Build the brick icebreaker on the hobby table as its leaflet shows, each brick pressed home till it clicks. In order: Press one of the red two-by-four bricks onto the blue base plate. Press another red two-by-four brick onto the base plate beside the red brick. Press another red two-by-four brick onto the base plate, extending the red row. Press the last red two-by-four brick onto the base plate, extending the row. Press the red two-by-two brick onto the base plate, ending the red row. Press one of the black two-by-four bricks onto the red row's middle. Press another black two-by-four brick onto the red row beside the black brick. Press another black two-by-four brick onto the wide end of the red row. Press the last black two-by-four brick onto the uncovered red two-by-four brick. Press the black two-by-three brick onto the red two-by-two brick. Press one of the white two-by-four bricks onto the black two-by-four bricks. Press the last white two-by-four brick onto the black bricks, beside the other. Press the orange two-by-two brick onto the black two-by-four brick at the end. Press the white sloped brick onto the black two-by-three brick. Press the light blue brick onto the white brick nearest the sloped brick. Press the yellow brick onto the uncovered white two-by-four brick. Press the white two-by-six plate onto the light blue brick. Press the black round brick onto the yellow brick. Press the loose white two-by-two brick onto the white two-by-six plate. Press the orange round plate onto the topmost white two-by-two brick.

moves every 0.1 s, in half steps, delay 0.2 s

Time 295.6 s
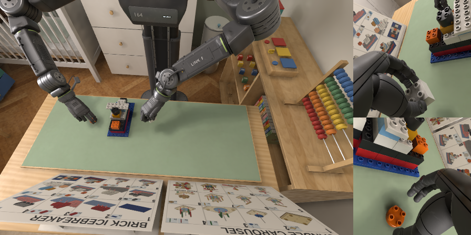C559 R405662346500600500577500436050t512508604i520570605m505570605r492534556l482533550e355581413 L472642339500600500588500547026t513479604i520440605m506440605r492465548l482466543e546551356

L360480554500564500500
L371486550500554500500
L398500540500538500500e406482528
L428510526502524501500e453504512
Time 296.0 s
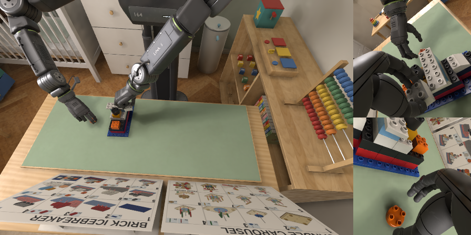C559 R404662346500600500577500436050t512508604i520570605m505570605r492534556l482533550e355581413 L450638349500600500599500512026t513479604i520440605m506440605r492465548l482466543e520540358

L461514512t504474490r499499499l500499499e497512497
L483510501502504501500e516504493
Le526500491
hold
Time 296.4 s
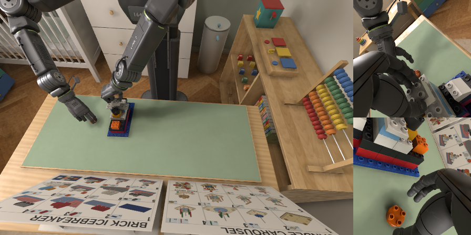C559 R405662346500600500577500436050t512508604i520570605m505570605r492534556l482533550e355581413 L439639354500600500600500497026t513479604i520440605m506440605r491464547l482465543e502538363

hold
hold
L497514495500502500500
L497524495502504501500
L495524490
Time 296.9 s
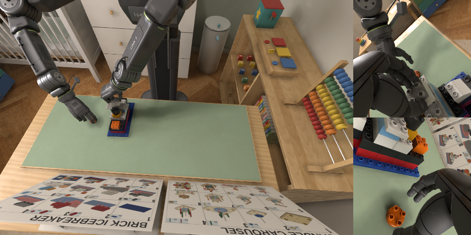C559 R404662346500600500577500436050t512508604i520570605m505570605r492534556l482533550e355581413 L439639354500600500600500497026t514479604i520440605m506440605r491464547l482465542e503539363

L493518489e533518483
L493512489e533508486
L496510492
L500508494
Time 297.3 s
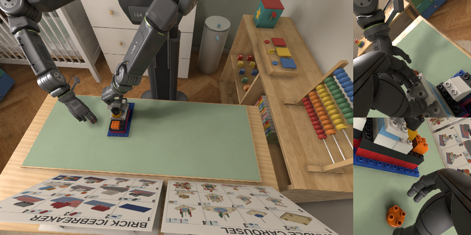C559 R405662346500600500577500436050t512508604i520570605m505570605r492534556l482533550e355581413 L438642353499600501600501495026t514479604i520440605m506440605r491464547l482465542e503542362

L502506494
L504506495t501474490
hold
L498506496
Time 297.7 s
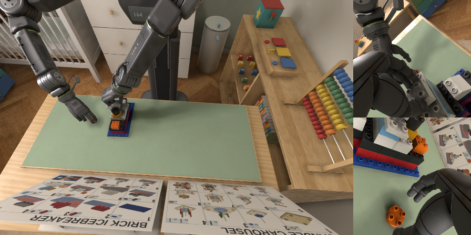C559 R405662346500600500577500436050t512508604i520570605m505570605r492534556l482533550e355581413 L439643353499600501600501496026t514479604i520440605m506440605r491464547l482465542e504543361

L494508498
L494512498
L494518498
L495522496500500500500e533516486
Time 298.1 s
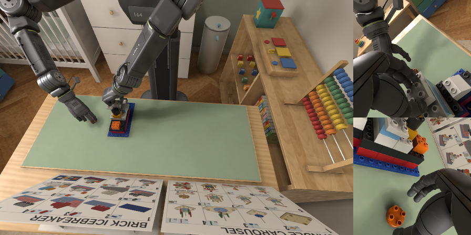C559 R405662346500600500577500436050t512508604i520570605m505570605r492534556l482533550e355581413 L439643353499600501600501496026t513479604i520440605m506440605r491464547l482465542e504543361

L495524496e537518484
Li499513497m499512496
L497518497
hold
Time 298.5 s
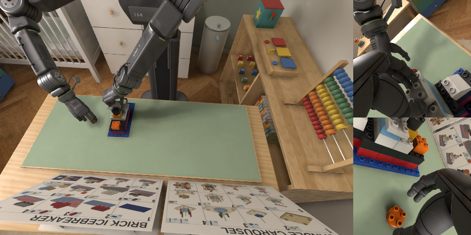C559 R405662346500600500577500436050t512508604i520570605m505570605r492534556l482533550e355582413 L439644353499600500600501496026t513479604i520441605m506441604r491464547l482465542e505545360

hold
Lt502479494i499509498m499509498
Lt501493499i500503500m500503500
Lt500501500i500499500m500499500
Lt500501500i500499500m500499500
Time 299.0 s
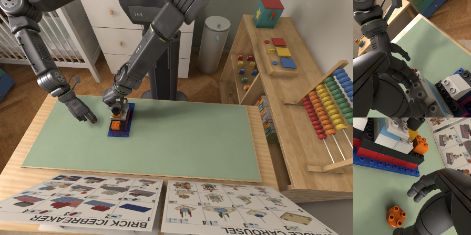C559 R405662346500600500577500436050t512508604i520570605m505570605r492534556l482533550e355581413 L439644353498600500600502496026t513480604i520441605m505441604r491464547l482465542e506546360

L497514497t500501500i500498500m500498500
Lt500501500i500498500m500498500
Lt500507500i500494500m500494500r500501501l500500501
Lt500510500i500491500m500494500l501502502
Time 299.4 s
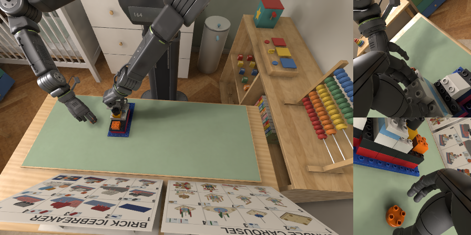C559 R404662346500600500577500436050t512508604i520570605m505570605r492534556l482533550e355581413 L439645353499600500600501496030t512482604i520439605m506439604r491464547l482465542e506547359

Lt501511500i500490500r500500504l500501503
Lt501509500i499491500r500501504l501501505
Lt500502500i500499500m500498501r500501506l500501505
L497506497t500498501i500503501
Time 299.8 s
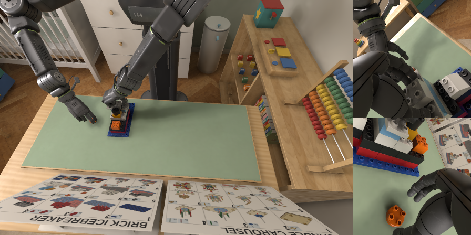C559 R404662346500600500577500436050t512508604i520570605m505570605r492534556l482533550e355581413 L439646353499600500600501496048t513492604i520429605m506434604r491465550l482466546e506547359

L497502497m499498502r500500504
L495486496i500503500r500500502l501500501
L495466496t500498500m500497502
L495446496m500499500e528442508
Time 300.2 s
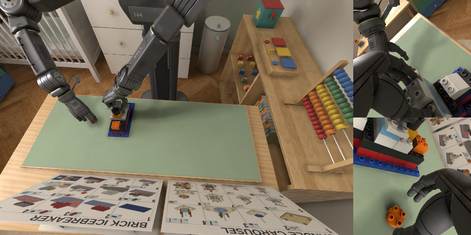C559 R405662346500600500577500436050t512508604i520570605m505570605r492534556l482533550e355581413 L439645353499600500600501496045t513490605i520431606m505432606r491466555l482467549e506546359

L497436497m500501500e532438509
L498442496m500501499e532444509
L498456496e529456506
L498476496
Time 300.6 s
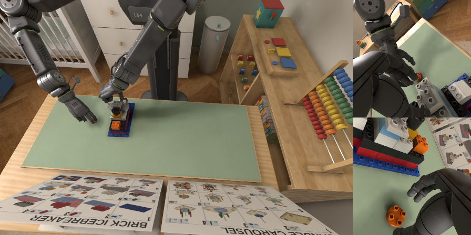C559 R405662346500600500577500436050t512508604i520570605m505570605r492534556l482533550e355581413 L439634353499600500600501496044t513489605i520432605m505432606r491466555l482467550e508538361

L497492497
hold
hold
hold
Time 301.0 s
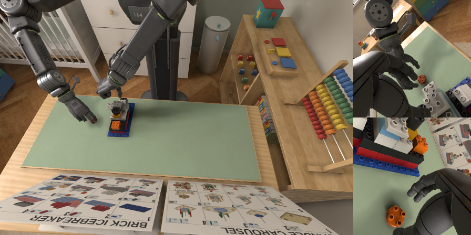C559 R405662346500600500577500436050t512508604i520570605m505570605r492534556l482533550e355581413 L439631353499600500600501496043t513489605i520432605m505432605r491466555l482467550e509535362

hold
hold
L495504496
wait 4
L488504498499498504500
L471498504500492516500
L451488505500482531500
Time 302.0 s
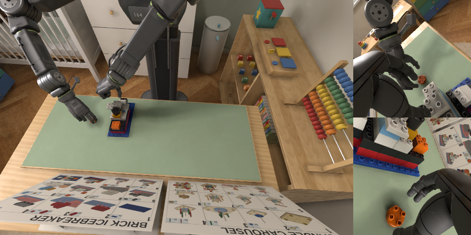C559 R405662346500600500577500436050t512508604i520570605m505570605r492534556l482533550e355581413 L438631353499600500600501496043t513489605i520432605m505432605r491466555l482467550e508535362

L440476496499466544500e589572460
L453466475498450546500e614604458
L489468451498434533500e632630465
L541482430501426514500e649648482
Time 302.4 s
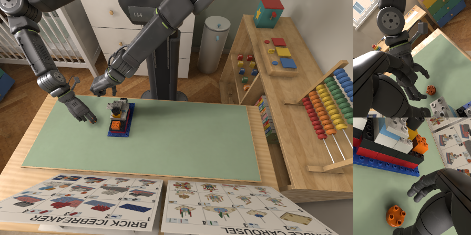C559 R404662346500600500577500436050t512508604i520570605m505570605r492534556l482533550e355581413 L430627354479598499597521508043t513489605i520432605m505432605r491466555l482467550e518546357

L594504423508426491500e652654503
R494506498 L635530434515434473500e650646525
L652544454520448462500e632622539
L641546476522466461500e611594545
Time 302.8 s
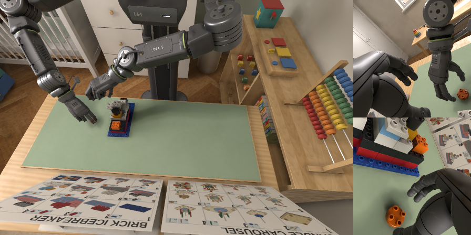C559 R405662346500600500577500436050t512508604i520570605m505570605r492534556l482533550e355582413 L437624343475596490583527548043t513489605i520432605m505432605r491466555l482467550e540571355

L606538490519480469500e583562539
L561524496511490481500e552532526
hold
hold
